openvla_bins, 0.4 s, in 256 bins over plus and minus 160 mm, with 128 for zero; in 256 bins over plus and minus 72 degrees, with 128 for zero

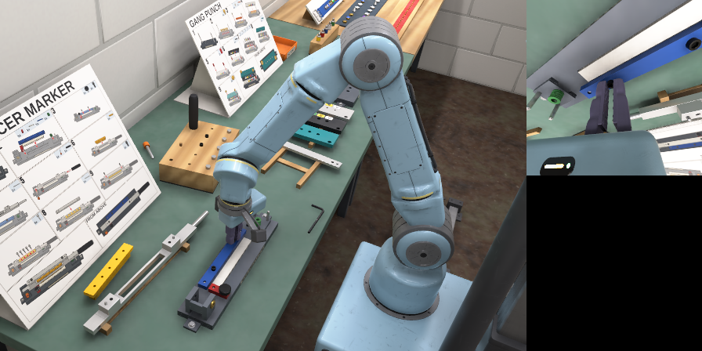R -67 132 1143, -9 78 62, -69 40 -61, 8. Base. Camera 1717, 9 -78 -62

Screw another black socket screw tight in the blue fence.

127 126 130 120 196 182 0 128 128 128
